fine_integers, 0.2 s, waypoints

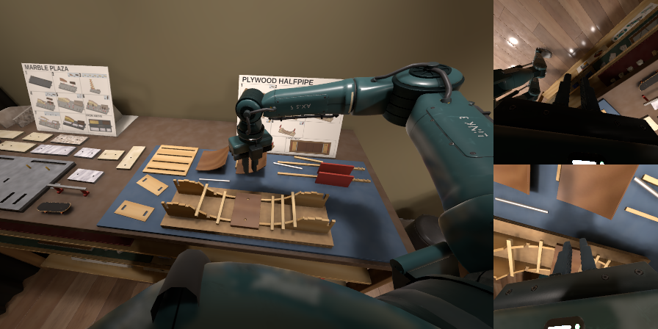R 480 -134 972, 0 0 -100, 13 -99 0, 16. L 303 444 1012, 0 -1 -100, 98 19 0, 18. Base. Head -15 45. Camera 108 -21 1378, 68 -19 -71, -26 -96 0
47973,-13378,97228,31328,2070,5,1570,30302,44403,101234,19983,24224,-89,1800,0,0,0,-2671,7840

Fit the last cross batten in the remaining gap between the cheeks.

49671,-19636,96807,30869,5465,-4,1570,30254,44383,101273,19988,24228,-77,1800,7,9,1,-2632,7838
